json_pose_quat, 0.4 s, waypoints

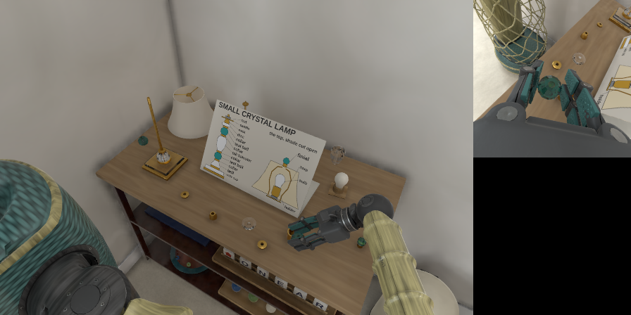R 542 -399 104, -32 68 -66, 91 42 0, 41. Base. Camera 29 -544 943, 58 40 -71, 54 -84 -3
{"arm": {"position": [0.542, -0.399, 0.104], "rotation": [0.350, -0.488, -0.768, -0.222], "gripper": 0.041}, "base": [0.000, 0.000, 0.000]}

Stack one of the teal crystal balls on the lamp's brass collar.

{"arm": {"position": [0.566, -0.271, 0.167], "rotation": [0.352, -0.488, -0.767, -0.224], "gripper": 0.030}}
